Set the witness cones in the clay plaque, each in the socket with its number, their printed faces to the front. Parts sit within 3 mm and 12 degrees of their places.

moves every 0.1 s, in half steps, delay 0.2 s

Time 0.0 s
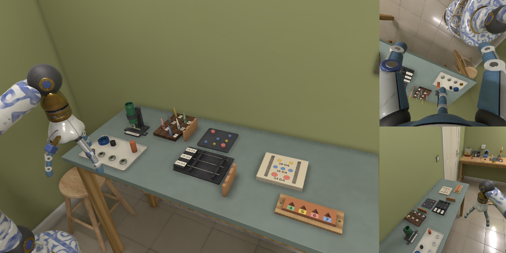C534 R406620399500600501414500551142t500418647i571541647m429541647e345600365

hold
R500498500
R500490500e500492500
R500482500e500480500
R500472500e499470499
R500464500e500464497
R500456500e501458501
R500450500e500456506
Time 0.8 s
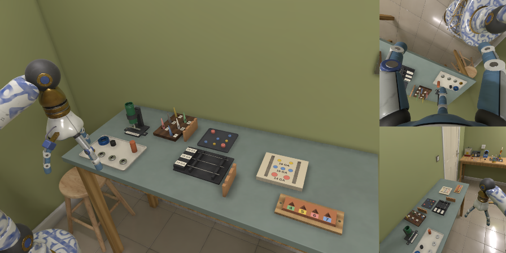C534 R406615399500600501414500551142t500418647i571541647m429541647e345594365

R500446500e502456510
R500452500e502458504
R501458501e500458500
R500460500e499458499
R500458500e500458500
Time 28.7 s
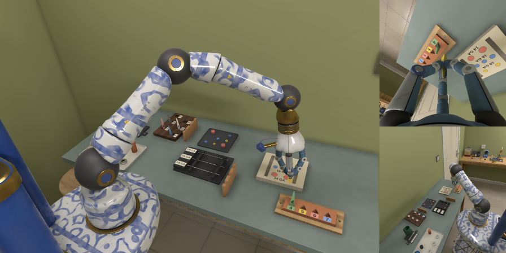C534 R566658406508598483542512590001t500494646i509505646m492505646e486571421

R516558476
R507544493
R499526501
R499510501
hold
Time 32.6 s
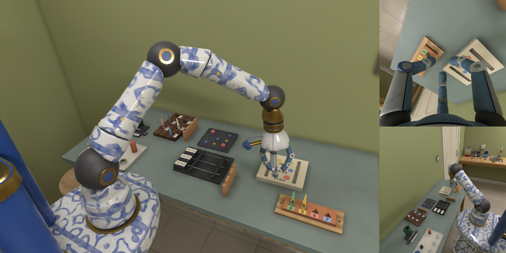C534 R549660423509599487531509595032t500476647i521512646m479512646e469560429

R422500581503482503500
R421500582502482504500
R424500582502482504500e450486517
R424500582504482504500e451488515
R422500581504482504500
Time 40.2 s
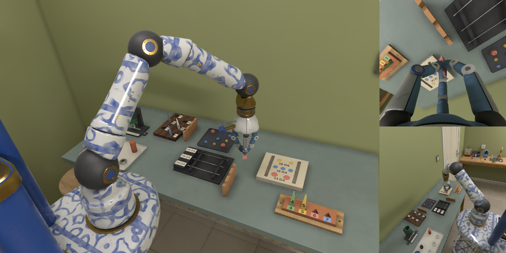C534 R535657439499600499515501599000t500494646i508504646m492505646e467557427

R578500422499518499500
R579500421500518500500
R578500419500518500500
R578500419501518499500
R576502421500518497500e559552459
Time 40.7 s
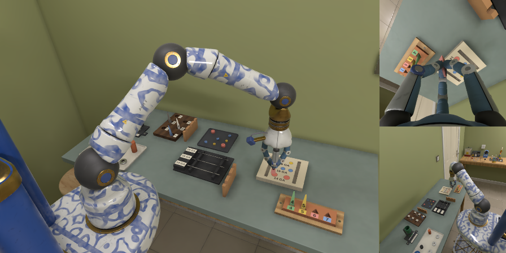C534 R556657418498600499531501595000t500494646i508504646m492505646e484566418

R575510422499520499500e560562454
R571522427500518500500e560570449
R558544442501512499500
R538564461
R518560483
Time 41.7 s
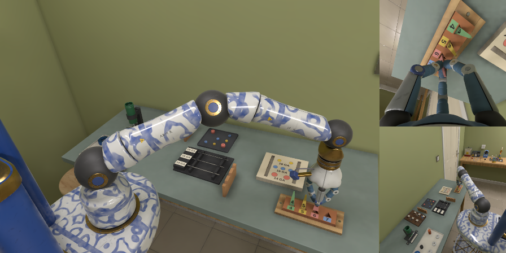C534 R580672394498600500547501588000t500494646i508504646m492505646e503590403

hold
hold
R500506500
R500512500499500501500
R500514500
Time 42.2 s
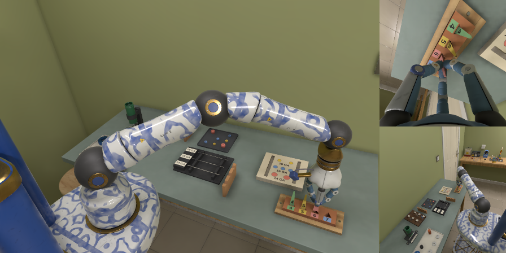C534 R580673394498600500547501588000t500494646i508504646m492505646e503590403

R500514500
R500512500
R500508500
R500504500
hold
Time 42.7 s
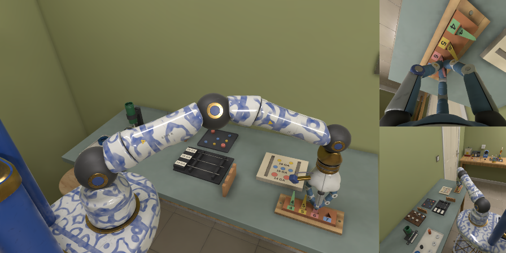C534 R580676394498600499547502588000t500494646i508504646m492505646e504592403

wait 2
R500500500t500504498i495497497m505497497
Rt500499500i499500500m501500500
R500502500i501500500m499500500
Rt500499500i501501500m499501500
Rt500498500i502501500m498501500
Rt500497500i502501500m498501500
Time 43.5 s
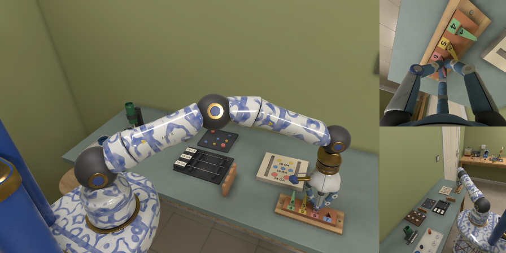C534 R580677394498600499547502588004t500492647i510505646m490505647e504592403

Rt500490500i507504500m493504500
R500496500t500486500i511507500m489507500
R500488500t500488500i509506500m491505500
R500478500
R500464500
R497450503
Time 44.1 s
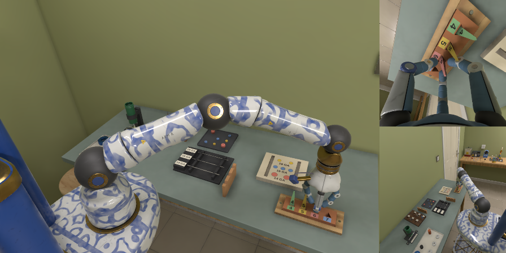C534 R580676394498600499547502588029t500477647i519512646m480511647e503591403

R484446515
R468450530
R446466551501500499500
R429484568e442434561
R421494577503500500500e438442560
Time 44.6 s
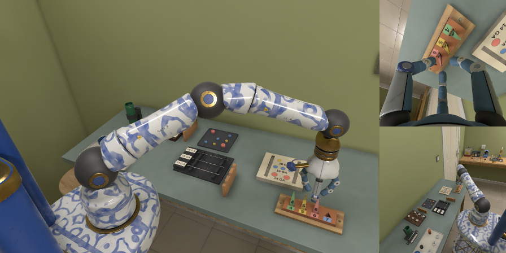C534 R575663398498600499547501588032t500476647i521512646m479512647e497579409

R421498577e439448550
R419500575504500501500e439452542
R418498577
R419498578
R421500577503500500500
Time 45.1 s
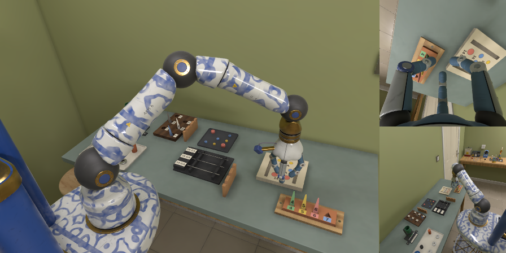C534 R554663418500600503547498588032t500476647i521512646m479512647e479564422

R421500577
R419498575504500501500
R421498577e442476523
R422500575503498500500e442480523
R421500577503498500500e443482519
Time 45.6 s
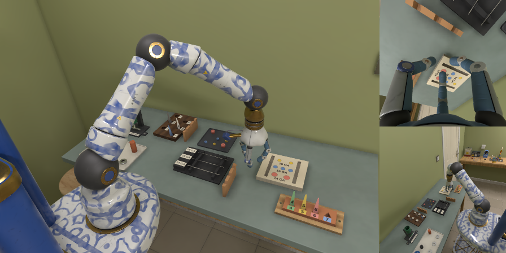C534 R532662439500600505547495588032t500476647i521512646m479512647e463555429

R421500577503500500500e446484516
R421498577504500501500e447486514
R421500577
R419500575503500500500
R421500577504500498500
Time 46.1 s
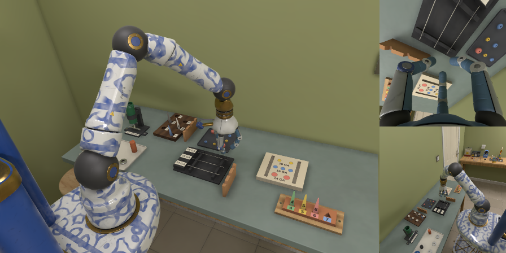C534 R511662460500600508547493588032t500476647i521512646m479512647e448551433

R421500577
R422500575503498500500
R421500577504498501500
R421498577504500501500e453508517
R421500577503500500500e450512520
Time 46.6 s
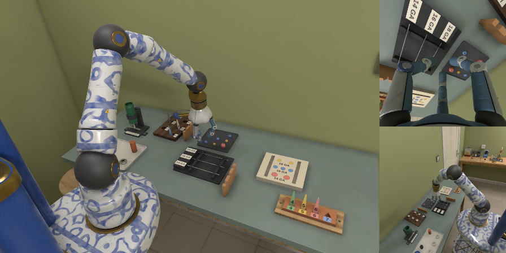C534 R489662480501599510546490588032t500476647i521512646m479512647e436551437

R421502577504500498500e453514520
R421504577e456516519
R423508574506500500500e459520522
R430512566
R441514557
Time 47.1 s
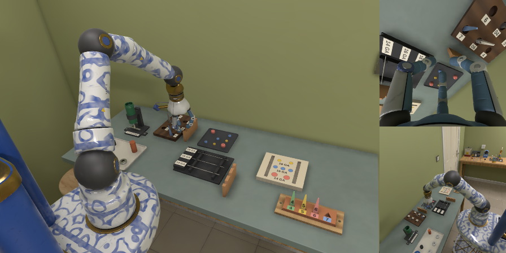C534 R468663501502599513546488588032t500476647i521512646m479512647e423555443

R457512542503498500500
R472510528
R484506515503500500500
R493502507
hold
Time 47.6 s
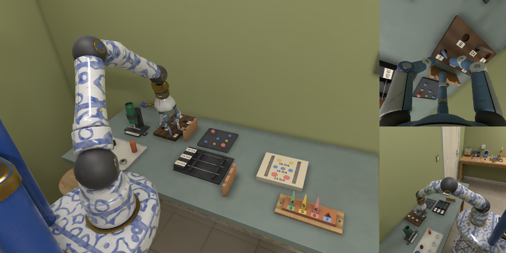C534 R455666513502599515546486588032t500476647i521512646m479512647e418560447

hold
R500518506t500503500i498498500m503499500
R498536511500498500500t500505500i496497500m504498500
R499546513t500505500m504498500
R500544508t500505500i496498500m504497500
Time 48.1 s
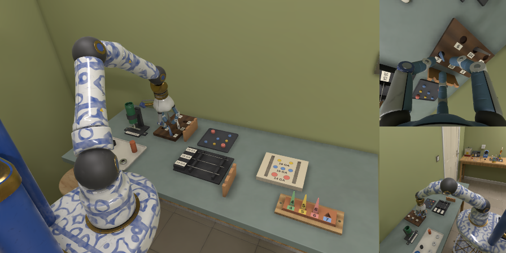C534 R455669514502599515546485588029t500477647i520512646m480511647e418562449

R500532506t500505500i496498500m504497500
R501520501t500505500i496498500m504497500
R500508500t500505500i496497500m505498500
Rt500505500i496497500m505498500
R500500500t500505500i496497500m505498500
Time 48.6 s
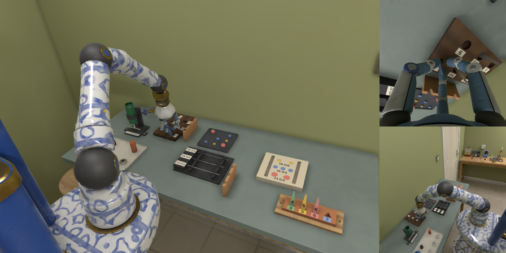C534 R455678516502599515545485588015t500486647i514508647m486507647e419566452

Rt500505500i495498500m505497500
Rt500505500i495498500m505497500
R500498500t500505500i495497500m505497500
R500492500t500502498i496498497m504497497
R500484500t500505496i492495494m508495494
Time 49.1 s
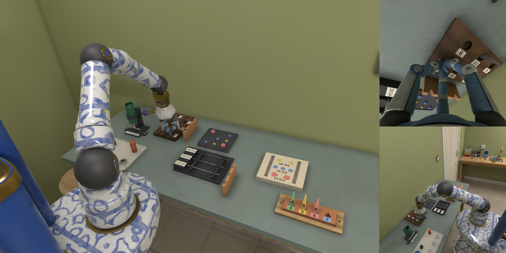C534 R455678516502599516545485588003t500492647i509505648m492505648e419566452

R500472500t500509494i488493492m512493491
R500466500t500509495i490494493
R500476500i490495494m511494493
hold
hold
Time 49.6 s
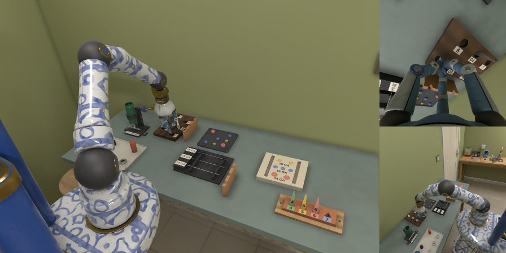C534 R455672516502599516545485588000t500492646i508504646m493504646e419563450

hold
R501474499
R507446495e492478479
R526434475500508500500
R548438452500518500500
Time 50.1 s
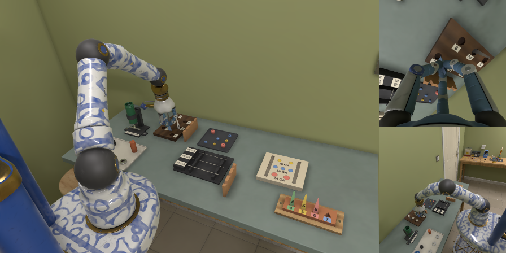C534 R455666516502599516545485588001t500493646i508504646m493504646e418561448

R569458435500530500500
R578482428500536500500
R579496423500538500500
R581498422500540500500e518486486
R581498422499540499500
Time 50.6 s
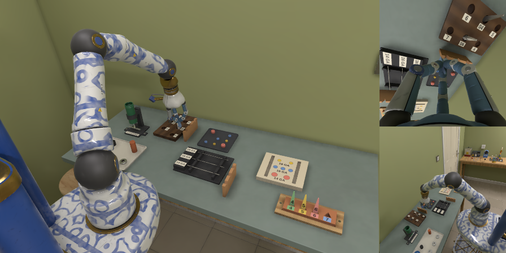C534 R473657499506599515567485573001t500493646i508504646m493504646e423552439

R579500423499540499500
R581500422499540499500
R582500421499540499500
R581500422500538497500
R582500423500538497500
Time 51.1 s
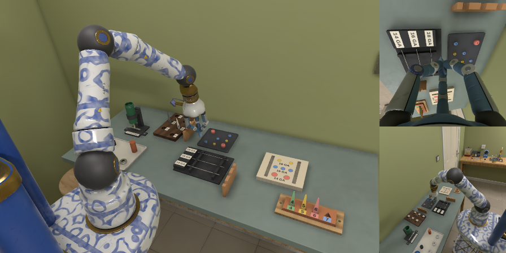C534 R495657478511599512589485544001t500493646i508504646m493504646e430550437

R579498423500540500500e534510507
R579500423500540500500e534514509
R581500425499538499500i491494495m510493493
R582500423499538499500
R581498422500540497500
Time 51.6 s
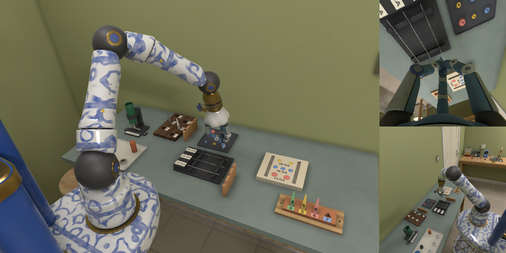C534 R516657457515599507598484510001t500493646i508504646m493504646e440552437

R579500423500540497500
R579500423499540499500
R582500423499540499500e558534507
R582498423500538497500e561536504
R579500423500538497500
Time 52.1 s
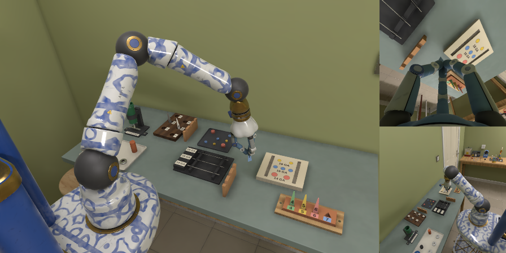C534 R538657436517599501595484473001t500493646i508504646m493504646e455559438

R579500423499540499500
R582500423499540499500
R582500423500538497500
R581500422500538497500
R581500422500538497500e573554466
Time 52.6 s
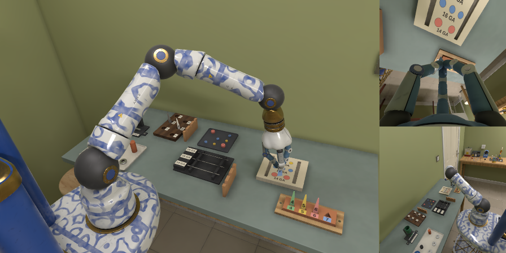C534 R560657416517598494579483441001t500493646i508504646m493504646e475570434

R582502423500540497500e574560456
R581510425500540497500e575562444
R577520429500536497500e572566435
R559542446500524497500e557562446
R539562462e539554462
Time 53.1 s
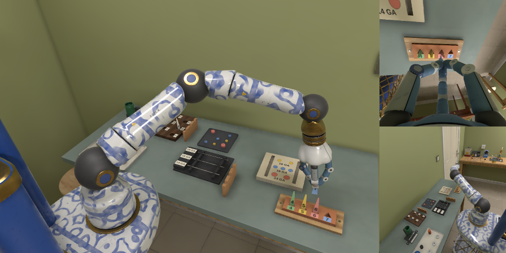C534 R582659395514598488553482417001t500493646i508504646m493504646e495586421

R519560482500502497500e522540485
R507546495
R501526501
R499510501
R499502501
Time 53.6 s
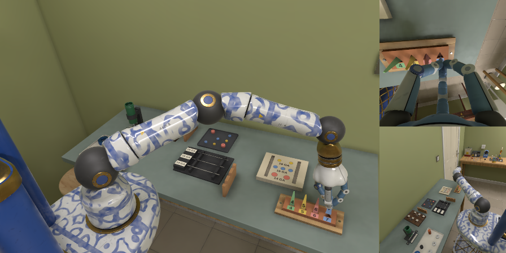C534 R587672390514598487549482415001t500493646i508504646m493504646e501596416

hold
hold
hold
R501500501501500501500
R503504503
R503508503
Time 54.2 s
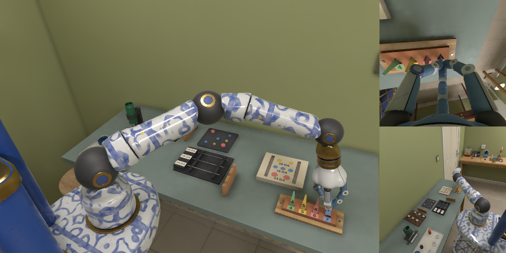C534 R587673391514598487549482415001t500493646i508504646m493504646e501596416

R500508503
R500510500
R500512500
R500512500
R500510500
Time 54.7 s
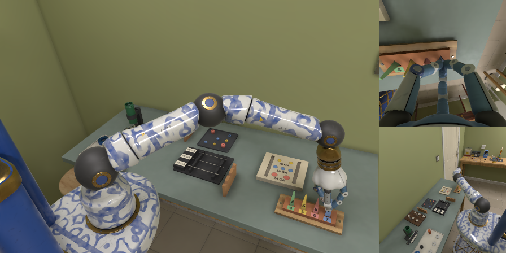C534 R588675391514598487549482415001t500493646i508504646m493504646e501598415

hold
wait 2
Rt500504498i496497498m505496497
R500502500t500499500i499500500m501500500
Ri501500500m499500500
Rt500499500i501501500m499501500
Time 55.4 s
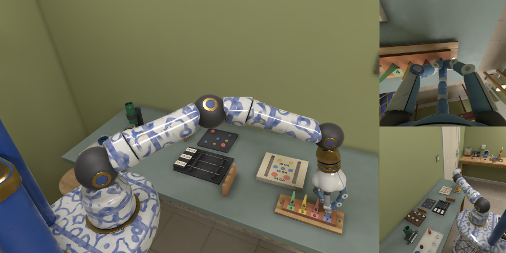C534 R588677391514598487549482415001t500492646i509504646m492504647e501599415

Rt500498499i502501499m498501499
Rt500497500i502501500m498501500
Rt500491500i507504500m492504500
R500496500t500486500i512507500m488507500
R500488500t500483500i515509500m485509500
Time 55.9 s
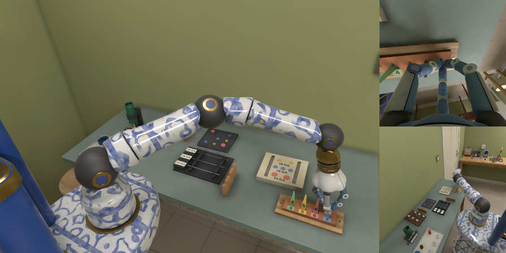C534 R588677391514598487549482415010t500487646i512506646m489506647e501599415

R500478500t500482500i517510500m484510500
R497464500t500482500i517510500m484510500
R497450500t500484500i514509500m485508500
R499436499503500503500
R500430494504500504500i504503500
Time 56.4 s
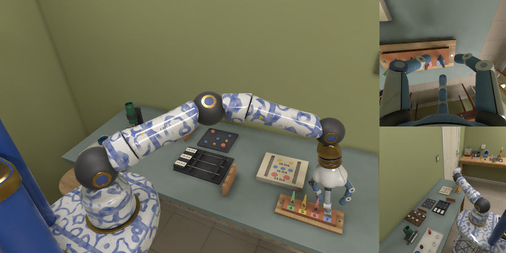C534 R587669391514598488549482415063t500460646i535520646m466520647e500595415

R490428475508500510500
R479432460511498512500m499501500
R475446450512498514500
R475462450512500514500
R479478460509500511500
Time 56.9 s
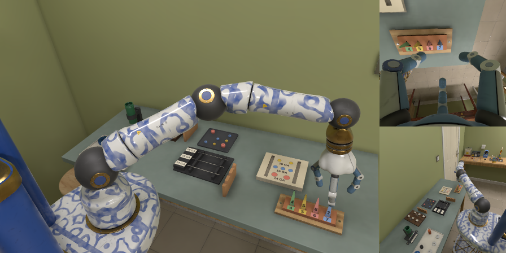C534 R584652384506600495551493414074t500455646i539522646m461522646e501586406

R487486472506500508500
R492494488
hold
hold
hold
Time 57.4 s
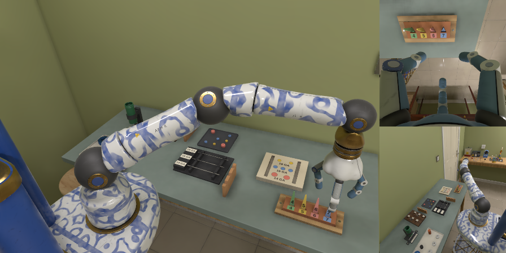C534 R580648378500600500551500414074t500455646i539522646m461522646e502585399

hold
hold
hold
hold
hold
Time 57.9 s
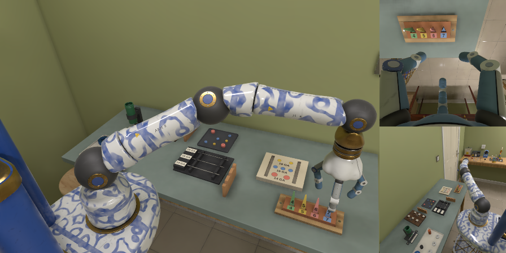C534 R580649378500600500551500414074t500455646i539522646m461522646e502585399

hold
hold
hold
hold
hold
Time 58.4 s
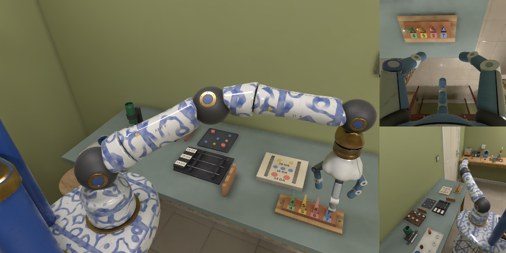C534 R580649378500600500551500414074t500455646i539522646m461522646e502585399

done
